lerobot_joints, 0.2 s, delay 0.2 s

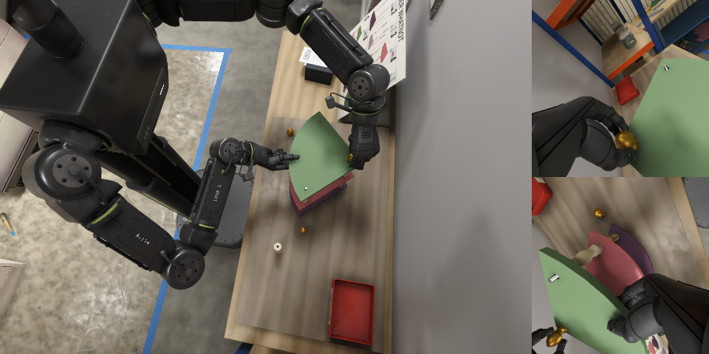R joints 32 28 -74 123 -9 -77 -115, 463 -3 234, 95 31 2, 2 1 -100, 7, tips 13 30 104, 20 49 105, 6 49 105, -9 36 47, -18 35 42. L joints 84 19 -95 61 113 -51 -45, 612 9 264, 0 0 -100, -23 97 0, 22, tips 12 -22 105, 20 -57 106, 5 -57 105, -9 -34 55, -18 -33 50. Torso joints 925. Base. Camera 491 -308 941, -14 32 -94, 98 17 -8
{"right_j1.pos": 32.1, "right_j2.pos": 27.9, "right_j3.pos": -74.2, "right_j4.pos": 123.2, "right_j5.pos": -9.3, "right_j6.pos": -77.0, "right_j7.pos": -115.5, "right_grip.pos": 8, "right_thumb_x.pos": 13.2, "right_thumb_y.pos": 29.6, "right_thumb_z.pos": 104.2, "right_index_x.pos": 19.8, "right_index_y.pos": 49.0, "right_index_z.pos": 104.8, "right_middle_x.pos": 5.9, "right_middle_y.pos": 49.2, "right_middle_z.pos": 104.8, "right_ring_x.pos": -8.5, "right_ring_y.pos": 35.7, "right_ring_z.pos": 46.8, "right_little_x.pos": -18.2, "right_little_y.pos": 34.7, "right_little_z.pos": 42.5, "left_j1.pos": 83.8, "left_j2.pos": 18.6, "left_j3.pos": -95.4, "left_j4.pos": 61.3, "left_j5.pos": 113.4, "left_j6.pos": -51.4, "left_j7.pos": -44.6, "left_grip.pos": 27, "left_thumb_x.pos": 12.4, "left_thumb_y.pos": -22.4, "left_thumb_z.pos": 104.6, "left_index_x.pos": 20.0, "left_index_y.pos": -56.6, "left_index_z.pos": 105.7, "left_middle_x.pos": 5.2, "left_middle_y.pos": -56.7, "left_middle_z.pos": 105.5, "left_ring_x.pos": -8.7, "left_ring_y.pos": -33.6, "left_ring_z.pos": 55.5, "left_little_x.pos": -18.3, "left_little_y.pos": -33.0, "left_little_z.pos": 49.9, "t1.pos": 925.5, "forward.pos": 0.0, "left.pos": 0.0, "turn_left.pos": 0.0}

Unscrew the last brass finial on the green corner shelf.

{"right_j1.pos": 32.2, "right_j2.pos": 28.0, "right_j3.pos": -74.1, "right_j4.pos": 123.3, "right_j5.pos": -9.1, "right_j6.pos": -77.0, "right_j7.pos": -115.5, "right_grip.pos": 0, "right_thumb_x.pos": 14.8, "right_thumb_y.pos": 48.7, "right_thumb_z.pos": 97.1, "right_index_x.pos": 18.4, "right_index_y.pos": 39.6, "right_index_z.pos": 101.3, "right_middle_x.pos": 4.8, "right_middle_y.pos": 39.4, "right_middle_z.pos": 99.7, "right_ring_x.pos": -8.6, "right_ring_y.pos": 35.9, "right_ring_z.pos": 46.5, "right_little_x.pos": -17.8, "right_little_y.pos": 34.7, "right_little_z.pos": 42.5, "left_j1.pos": 95.3, "left_j2.pos": 20.2, "left_j3.pos": -114.1, "left_j4.pos": 77.4, "left_j5.pos": 89.9, "left_j6.pos": -33.4, "left_j7.pos": 15.8, "left_grip.pos": 6, "left_thumb_x.pos": 13.5, "left_thumb_y.pos": -31.7, "left_thumb_z.pos": 102.6, "left_index_x.pos": 19.8, "left_index_y.pos": -52.5, "left_index_z.pos": 104.5, "left_middle_x.pos": 5.3, "left_middle_y.pos": -51.6, "left_middle_z.pos": 103.6, "left_ring_x.pos": -8.7, "left_ring_y.pos": -33.6, "left_ring_z.pos": 52.2, "left_little_x.pos": -16.9, "left_little_y.pos": -33.0, "left_little_z.pos": 46.6, "t1.pos": 924.5, "forward.pos": 0.0, "left.pos": 0.0, "turn_left.pos": 0.0}
